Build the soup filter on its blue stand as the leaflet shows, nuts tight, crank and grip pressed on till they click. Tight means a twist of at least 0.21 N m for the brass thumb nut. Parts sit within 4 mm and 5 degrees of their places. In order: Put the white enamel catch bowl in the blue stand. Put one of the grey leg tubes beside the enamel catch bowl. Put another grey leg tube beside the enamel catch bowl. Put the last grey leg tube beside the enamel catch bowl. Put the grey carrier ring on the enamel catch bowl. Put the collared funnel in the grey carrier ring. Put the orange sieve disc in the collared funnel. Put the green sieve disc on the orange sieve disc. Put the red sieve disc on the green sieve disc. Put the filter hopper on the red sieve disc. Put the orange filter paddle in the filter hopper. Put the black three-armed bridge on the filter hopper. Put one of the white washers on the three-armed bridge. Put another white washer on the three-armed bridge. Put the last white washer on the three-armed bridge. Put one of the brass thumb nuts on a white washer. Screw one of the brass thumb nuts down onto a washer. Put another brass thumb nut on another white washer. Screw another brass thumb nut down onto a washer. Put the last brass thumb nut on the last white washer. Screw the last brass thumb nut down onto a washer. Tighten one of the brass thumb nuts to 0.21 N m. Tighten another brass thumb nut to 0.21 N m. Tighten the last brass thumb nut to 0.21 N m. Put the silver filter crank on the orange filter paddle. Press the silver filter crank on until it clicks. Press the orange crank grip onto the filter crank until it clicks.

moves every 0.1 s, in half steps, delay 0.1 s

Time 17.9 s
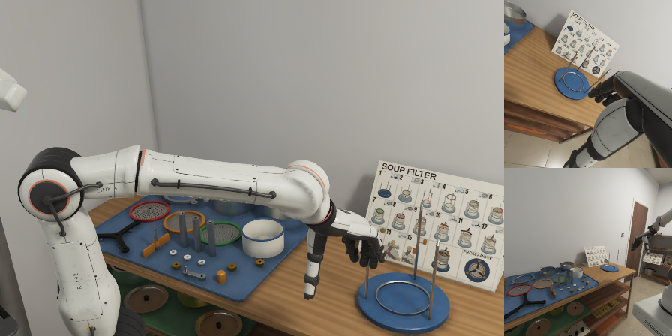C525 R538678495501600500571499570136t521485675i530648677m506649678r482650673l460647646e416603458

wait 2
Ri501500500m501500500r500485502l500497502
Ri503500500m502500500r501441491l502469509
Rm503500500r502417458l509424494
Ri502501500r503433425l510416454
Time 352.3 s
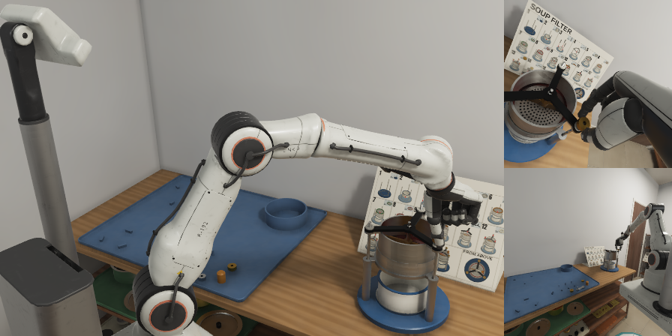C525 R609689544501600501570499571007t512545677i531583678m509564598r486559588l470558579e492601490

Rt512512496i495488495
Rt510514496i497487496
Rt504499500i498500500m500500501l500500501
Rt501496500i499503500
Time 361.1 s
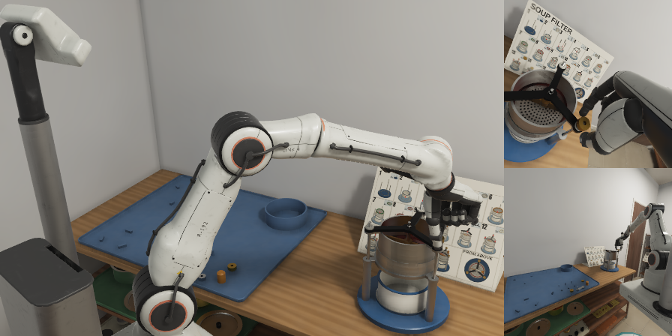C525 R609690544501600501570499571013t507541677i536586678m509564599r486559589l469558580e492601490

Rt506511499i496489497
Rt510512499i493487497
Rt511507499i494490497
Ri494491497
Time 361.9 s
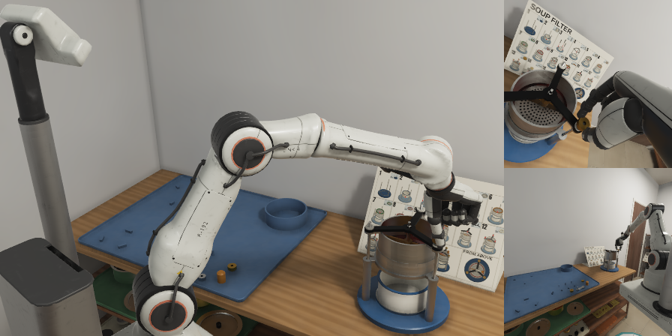C525 R609690545501600501570499571005t510547677i534582678m509564599r486559589l469558580e492601490

Rt513511496i493489495
Rt512512496
Rt511514496i497487496
Rt503499500i497500500
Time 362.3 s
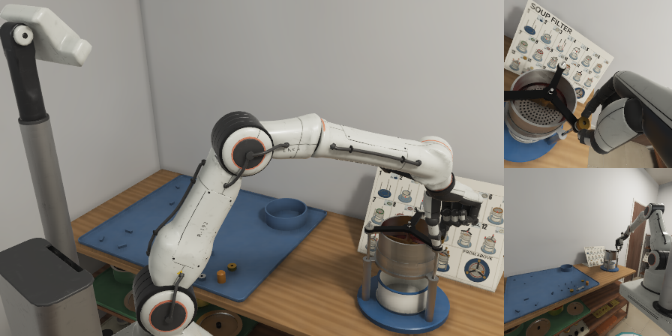C525 R609690544501600501570499571010t518543676i525585678m509564599r486559589l469558580e492601490

Rt501496500i498503500
Rt500495500i499504500
Rt497497500i504503500
Rt490501500i511499500
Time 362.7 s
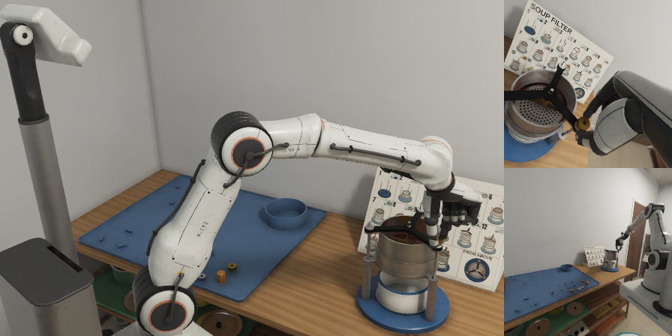C525 R609690544501600501570499571016t521539676i522588678m509564599r486559589l469558580e492601490

Rt484506500i515495500
Rt484509500i514491500
Rt493509499i507491499
Rt503511499i499490498
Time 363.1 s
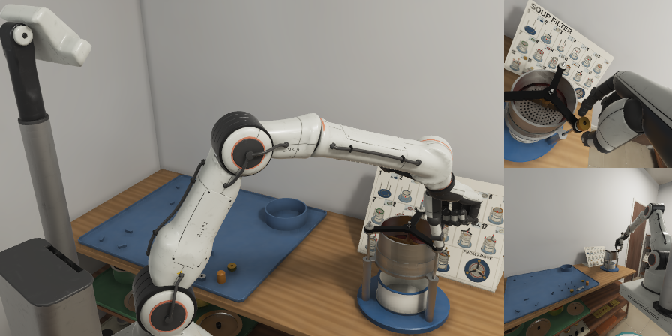C525 R609690544501600501570499571007t503545677i540583678m509564599r486559589l469558580e492601490

Rt509513499i493488497
Rt510512499i493488496
Rt511507500i494491497
Rt512506499
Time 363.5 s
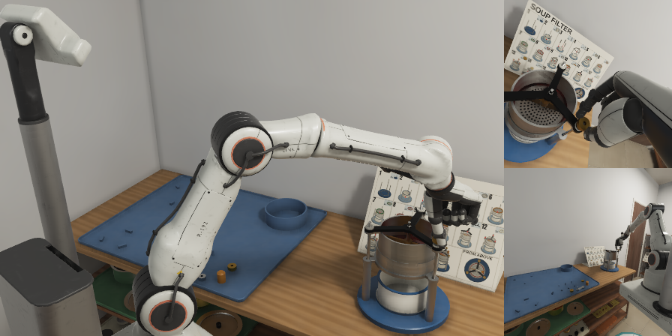C525 R609689545501600501570499571000t505551677i538578678m509564599r486559589l469558580e492601490

Rt512507498i494491496
Rt513508497i493491495
Rt513509497i492490495
Rt514510497i493489495
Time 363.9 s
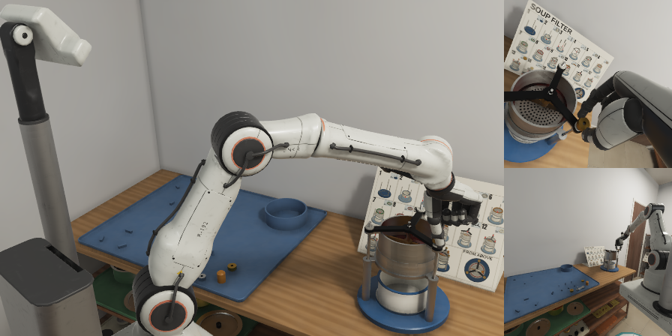C525 R609690545501600501570499571006t510546676i532583678m509564599r486559589l469558580e492601490

Rt513512496i494488495
Rt512513496i496487495
hold
Rt502497500i499502500
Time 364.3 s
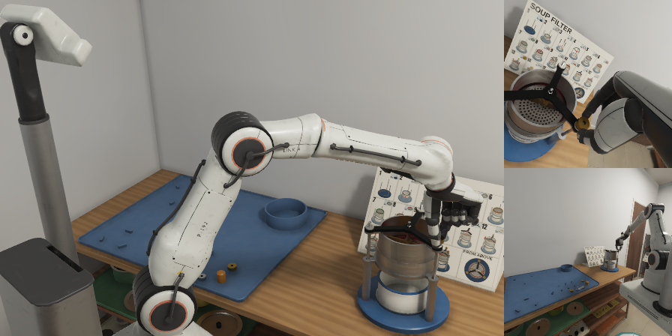C525 R609690544501600501570499571010t519543676i523585678m509564599r486559589l469558580e492601490

Rt500495500i500504500
Rt498495500i502504500
Rt492499500i508501500
Rt485504500i513497500
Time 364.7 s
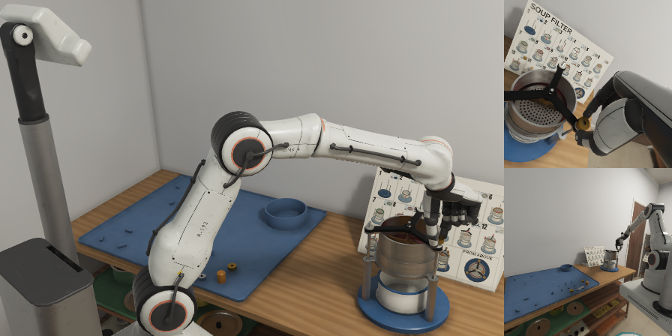C525 R609690544501600501570499571017t521538677i523589678m509564599r486559589l469558580e492601490

Rt483508500i515492500
Rt489509500i510491500
Rt499510499i502491498
Rt508512499i495488497
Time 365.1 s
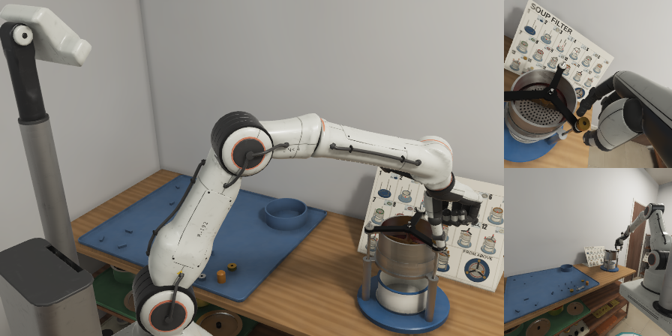C525 R609690544501600501570499571007t502545677i540582678m509564599r486559589l469558580e492601490

Rt511513498i493487496
Rt511507500i494490497
Rt511507499i494491496
Rt512507499i494491496
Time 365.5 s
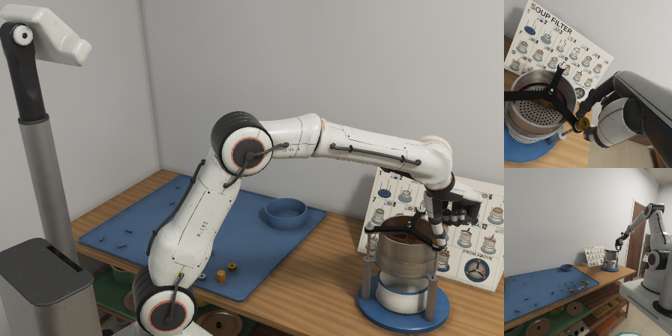C525 R609689545501600501570499571000t506550677i538579678m509564599r486559589l469558580e492601490

Rt513507498i493491496
Rt514508497i493490495
Rt514509497i492489495
Rt513511496i493488495
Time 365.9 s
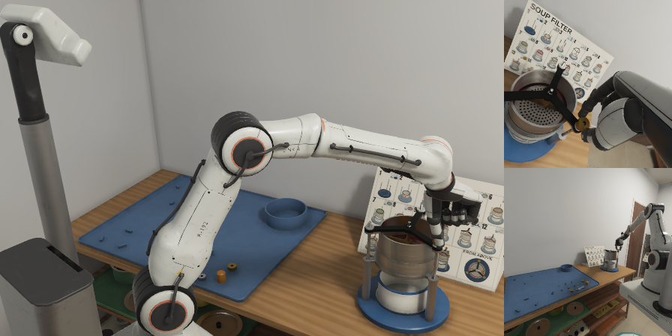C525 R609689544501600501570499571006t511546677i533583679m509564599r486559589l469558580e492601490

R496498498t512513496i495487495
hold
Rt502499500i498501500
Rt500496500i499504500
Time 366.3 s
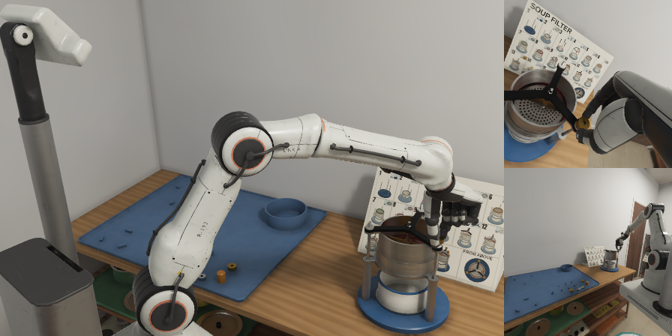C525 R609690544501600501570499571011t522543677i523586678m509564599r486559589l469558580e492601490

Rt499495500i500504500
Rt495497500i505502500
Rt488502500i512498500
Rt483507500i515494500
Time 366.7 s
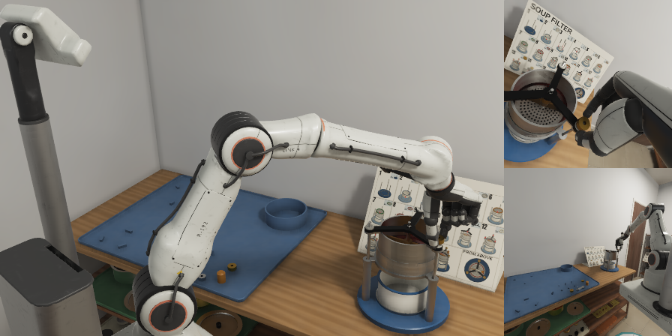C525 R609690544501600501570499571017t518538677i526589678m509564599r486559589l469558580e492601490

Rt486509500i513492500
Rt495509499i505491499
Rt504511499i497489498
Rt510513498i493487496
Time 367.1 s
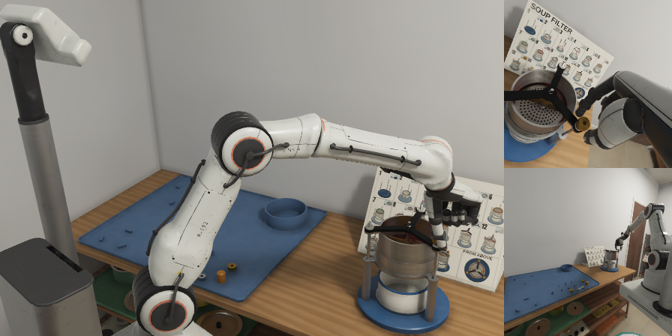C525 R609690544501600501570499571002t503548676i541580678m509564599r486559589l469558580e492601490

Rt511508500
Rt511507499i494490496
Rt512506499i494491496
Rt512507498i493491495
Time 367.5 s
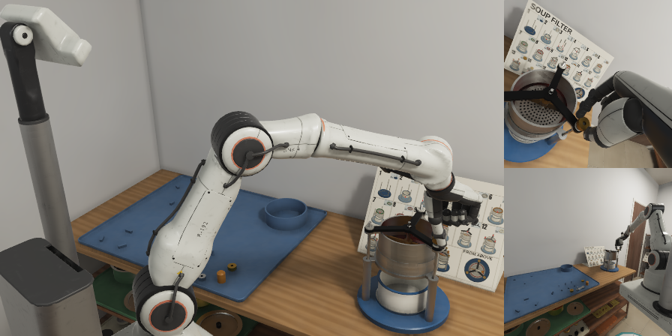C525 R609690544501600501570499571001t507549677i538580678m509564599r486559589l469558580e492601490

Rt512508497i492490495
Rt512509497i492489495
Rt512510497i493488496
Rt512512496i495487495
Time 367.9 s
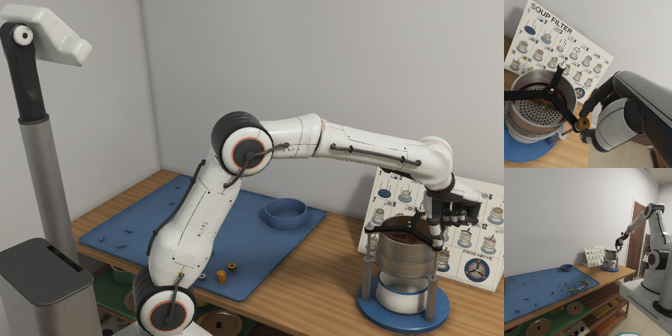C525 R609690544501600501570499571009t514544677i529584678m509564599r486559589l469558580e492601490

Rt510513496i496487495
Rt504499500i497500500
Rt501497500i499503500
Rt500495500i500504500
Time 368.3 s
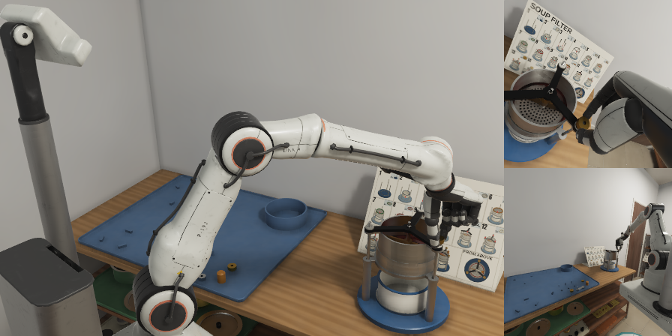C525 R609690544501600501570499571012t521542677i522586678m509564599r486559589l469558580e492601490

Rt498497499i503503499
Rt491500500i509500500
R498500499t485505500i515496500
Rt484509500i515492500
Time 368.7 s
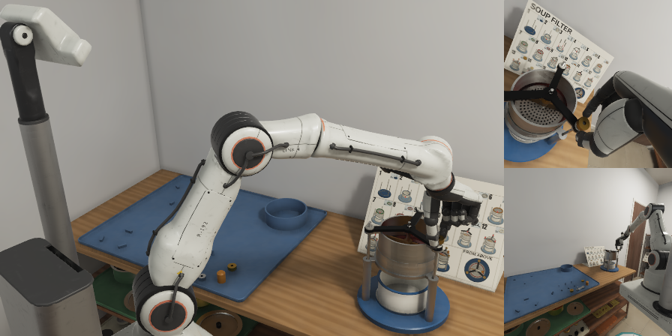C525 R609690544501600501570499571017t518538676i527589678m509564599r486559589l469558580e492601490

Rt490509500i508491500
Rt500510499i500490498
Rt508512499i494488497
Rt511512499i493487496
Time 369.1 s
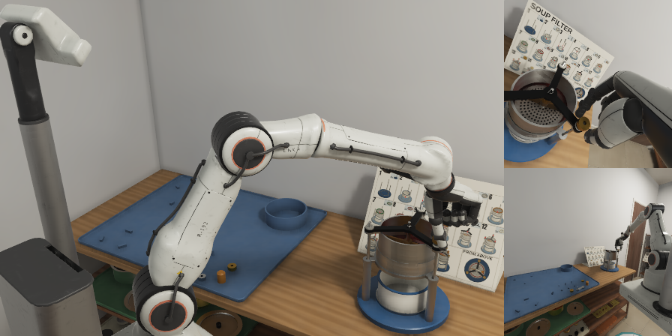C525 R609690544501600501570499571002t503549676i540579678m509564599r486559589l469558580e492601490

Rt511507500i494490497
Rt511506499i494491496
Rt512506499i494491496
Rt512507497i493491495
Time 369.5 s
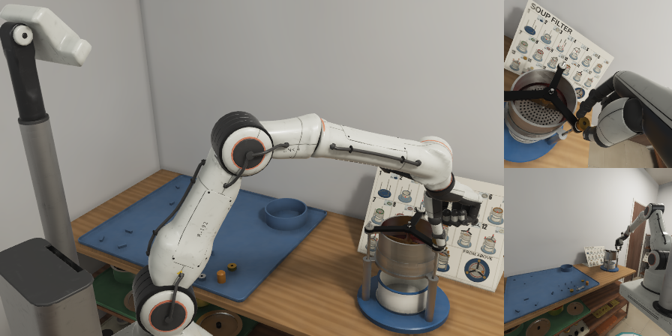C525 R609690544501600501570499571002t508549677i537580678m509564599r486559589l469558580e492601490

Rt513509497i493490495
Rt513510496i492489495
Rt512511497i493488496
Rt511513496
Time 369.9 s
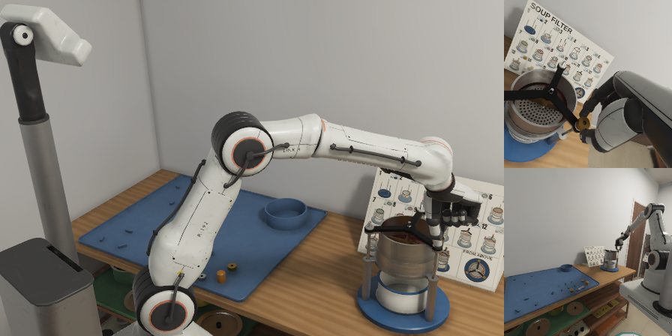C525 R609690544501600501570499571009t515544676i528585678m509564599r486559589l469558580e492601490

Rt509514496i498487496
Rt503498499i498501499
Rt501495500i499504500
Rt499496500i501504500
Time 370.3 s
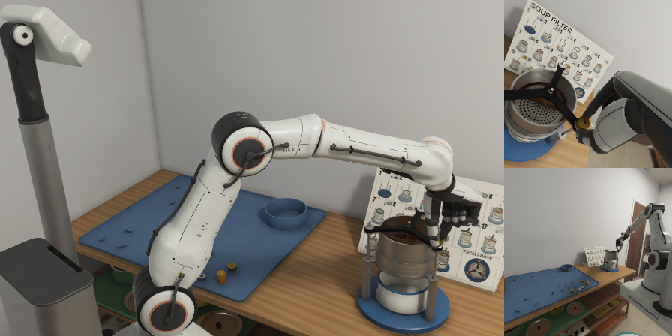C525 R609690544501600501570499571013t521541676i522587678m509564599r486559589l469558580e492601490

Rt493498500i506502500
Rt487503500i513498500
Rt484507500i516493500
Rt488509500i512491500
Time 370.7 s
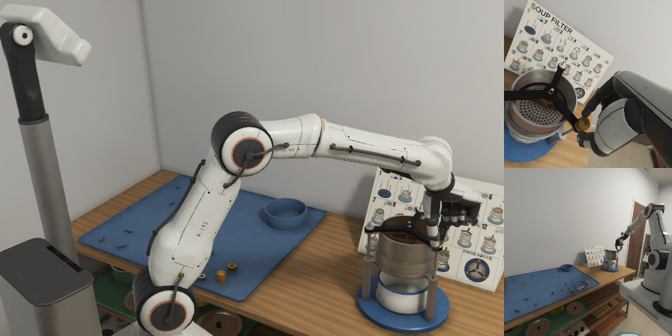C525 R609690544501600501570499571016t514539676i530589678m509564599r486559589l469558580e492601490

Rt496510500i503491499
Rt505512499i495489497
Rt510513499i493487496
Rt511507500i494490497
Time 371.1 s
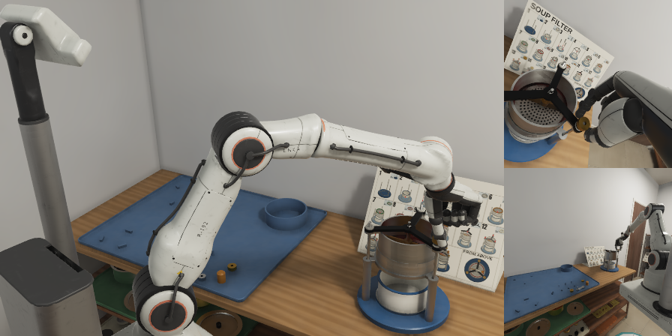C525 R609690545501600501570499571000t504551676i539579678m509564599r486559589l469558580e492601490

Rt511506499
Rt512506499i494491496
Rt512507497i493491495
Rt513508497i493490495
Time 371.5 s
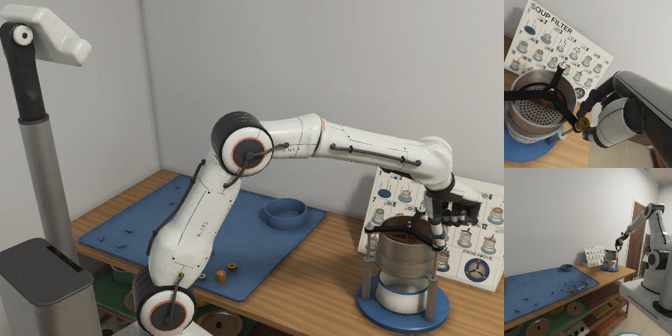C525 R609690544501600501570499571003t508548677i536581679m509564599r486559589l469558580e492601490

Rt513509497i493490495
Rt513511497i493489496
Rt512512496i494488495
Rt511513496
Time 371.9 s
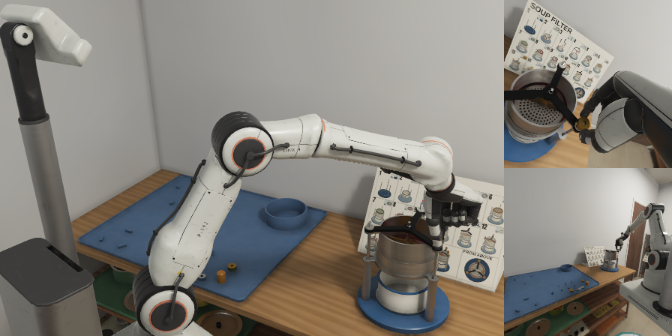C525 R609690544501600501570499571009t515544677i528585678m509564599r486559589l469558580e492601490

Rt504499500i498500500
Rt501496500i499503500
Rt501495500i500504500
Rt497497499i504503499
